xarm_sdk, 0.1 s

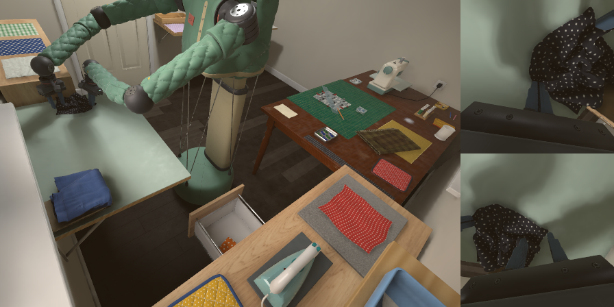R 808 -285 861, 0 0 -100, 90 44 0, 40. L 652 -292 824, 23 1 -97, 44 -89 10, 2. Base. Camera 837 1038 1663, -53 -50 -69, -78 61 16
right.set_servo_cartesian([807.8, -285.0, 861.0, 179.9, 0.0, 116.3])
right.set_gripper_position(309)
left.set_servo_cartesian([652.0, -292.3, 824.3, 174.1, -12.1, 27.6])
left.set_gripper_position(14)
base.move(0.0, 0.0, 0.0)

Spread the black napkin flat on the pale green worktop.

right.set_servo_cartesian([805.9, -285.8, 860.6, 180.0, -0.1, 108.7])
left.set_servo_cartesian([651.3, -292.2, 825.8, 173.4, -13.5, 27.8])
left.set_gripper_position(22)
